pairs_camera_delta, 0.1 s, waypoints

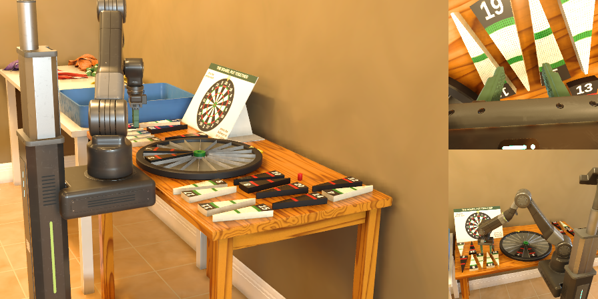R -358 -109 2619, -2 96 27, -21 -27 94, 55. Base. Camera 700, 2 -96 -28

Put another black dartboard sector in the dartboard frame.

position x=-13 y=-7 z=+25 rotation rx=+0.1 ry=+1.3 rz=+0.5 | base forward=+0 left=-1 turn_left=+0.0
